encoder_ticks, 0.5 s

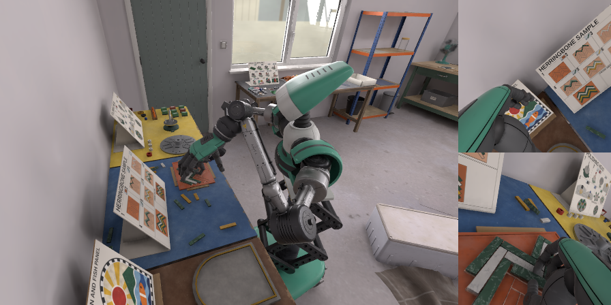R joints 91 48 -108 112 27 -71 111, 546 -162 11, 19 8 -98, 90 -41 14, 4, tips 18 33 107, 18 58 108, 7 45 63, -10 42 56, -22 41 51. L joints 93 64 -35 112 74 -115 44, 445 319 404, 0 0 -100, -98 -19 0, 96, tips 15 12 123, 21 -106 124, 4 -106 125, -13 -107 122, -28 -104 102. Torso joints 224. Base. Camera 383 881 837, -2 -84 -55, -100 1 3
3078,2599,821,3326,2350,1242,3312,4,18,33,107,18,58,108,7,45,63,-10,42,56,-22,41,51,3110,2780,1652,3322,2890,739,2550,96,15,12,123,21,-106,124,4,-106,125,-13,-107,122,-28,-104,102,224,0,0,2048

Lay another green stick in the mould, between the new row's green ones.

3066,2601,825,3330,2334,1254,3332,0,18,38,104,19,53,106,7,45,63,-11,42,56,-21,41,52,3110,2780,1652,3321,2890,739,2549,96,15,12,123,21,-106,124,4,-106,125,-13,-107,122,-28,-104,102,224,0,0,2048
